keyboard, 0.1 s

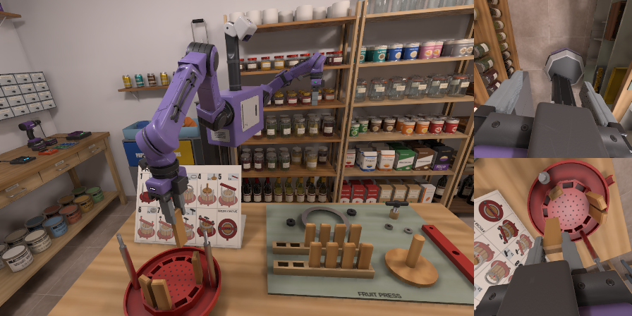R -188 360 480, 0 100 1, -43 1 -90, 29. L 424 244 1287, 0 100 0, -29 0 -96, 94. Base. Camera 625, -3 40 92, 100 7 0

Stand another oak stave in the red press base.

R> a18 r6 s6 q4 x28
